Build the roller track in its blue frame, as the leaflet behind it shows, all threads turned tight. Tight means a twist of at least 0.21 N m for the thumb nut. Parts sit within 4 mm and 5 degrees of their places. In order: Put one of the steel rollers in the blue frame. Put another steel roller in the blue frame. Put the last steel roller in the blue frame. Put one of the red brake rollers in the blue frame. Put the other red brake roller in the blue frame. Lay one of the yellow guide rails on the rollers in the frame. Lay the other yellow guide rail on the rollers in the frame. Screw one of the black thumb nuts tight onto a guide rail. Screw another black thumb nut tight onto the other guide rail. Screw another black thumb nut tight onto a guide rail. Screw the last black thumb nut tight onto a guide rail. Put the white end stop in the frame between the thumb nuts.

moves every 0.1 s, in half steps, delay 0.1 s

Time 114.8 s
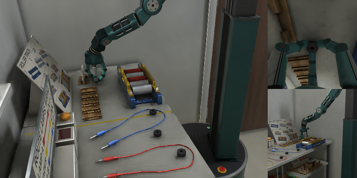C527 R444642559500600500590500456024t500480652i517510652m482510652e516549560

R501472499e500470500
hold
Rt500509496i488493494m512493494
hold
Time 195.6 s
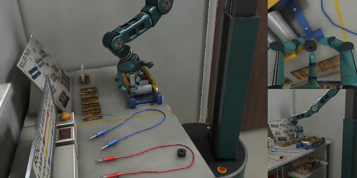C527 R490631503500600499444500417043t500470652i526515652m474515652e525546528

R500496500501388501500
R500490500501388501500
R501492501500388500500
R501498501500388500500
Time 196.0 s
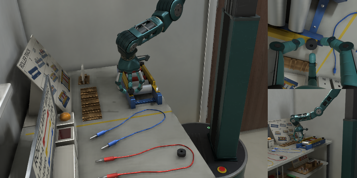C527 R490630503501600500523500403043t500470652i526515652m474515652e537556533

R501500501499388501500
R501500501499388501500
R501500501500388503500
R501502501499388501500
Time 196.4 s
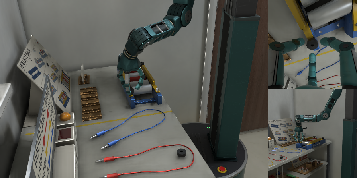C527 R490629503501600500583500444043t500470652i526515652m474515652e546562541

R501506501499388501500
R499510501499392501500t500501500i499499500m501499500
R499510501499430501500t500507500i494496500m506496500
R499506501497472500500t500503500i498499500m502499500
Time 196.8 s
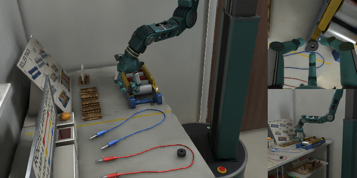C527 R490631503500600501598500519042t500471652i526515652m475515652e554567551

Rt500508497i489494496m511494496
R500502500t500502500i498499500m503498500
Rt500502501i498499501m502499501
Rt500501502i503502502m497502502
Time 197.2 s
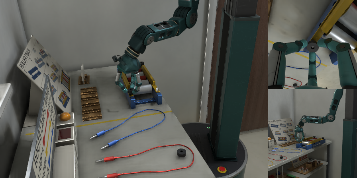C527 R490631503500600500597500525029t500477652i520512652m481511652e554568553

Rt500501500i498499499m502499499
R500500500500502500500t500511495i485492493m515491493
R500500500500534500500t500516492i478487488m523487488
R500500500500576500500t500513494i482490491m519489490
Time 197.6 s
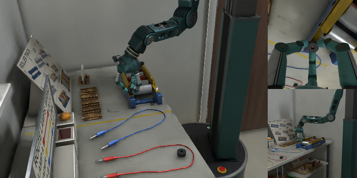C527 R490632504500600500598500521024t500480651i518510651m482510652e554568553

R500500500500602500500
R501500499500610500500t500514494i482489490m519489489
R500500497500612500500m520488489
R500500497501612499500m519489489
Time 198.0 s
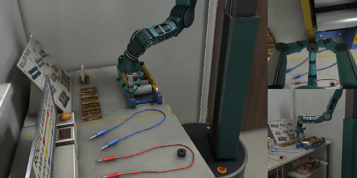C527 R490632504500600499580500440023t500480651i518510651m483510651e547563542

R500500497501612499500
R500500497500612500500t500513494i483490491m518489490
R500500497499614499500
R500500497499612499500
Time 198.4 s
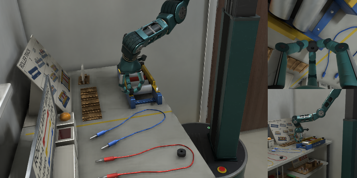C527 R490632504499600500509500400023t500480651i518510651m483510651e535555532

R499500496500612497500i484490491m517490490
R499500496499612499500i484490492m517490491
R499500496499612499500t500512494
R497500497496614499500
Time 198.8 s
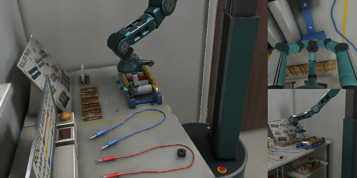C527 R490632504499600501441500419023t500480651i518510651m483510651e526547528

R497500497496614499500
R497500497497614500500
R497500497497614500500
R497500497496614501500
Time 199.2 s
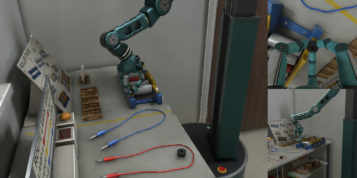C527 R490632504500600502400500491023t500480651i517510651m483510652e522548534

R497500497496612501500
R496500499496614501500
R496500499496614501500
R496500499497614500500
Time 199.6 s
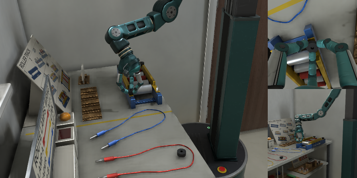C527 R490632503500600501426499568023t500480651i517510651m483510652e531558545

R497500500499614501500
R497500500497614503500t500512495i485490492m517489491
R497500500497612503500i485490492m517489490
R499500501499608501500t500511495i486491492m516489491
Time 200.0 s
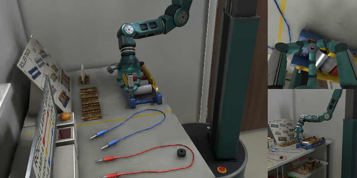C527 R490632504501600500512500599023t500480651i517510651m482510652e548566554

R499500499499578501500t500506498i493495497m508495496
R499500499499538501500t500500499i500500501m500500501
Rt500499500i501500500m499500500
R499500499501502501500t500498500i501501500m499500500
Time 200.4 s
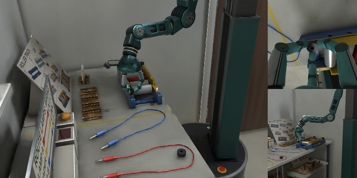C527 R490632503500600499547500588027t500479651i518511652m480511653e552568556

R501496499501474501500t500498500i502501499m499500499
R500490497500430500500t500497500i503502499m498501499
R500490497501400499500t500494500i505503500m494503499
R499494499500390500500t500494501i505503501m494503500
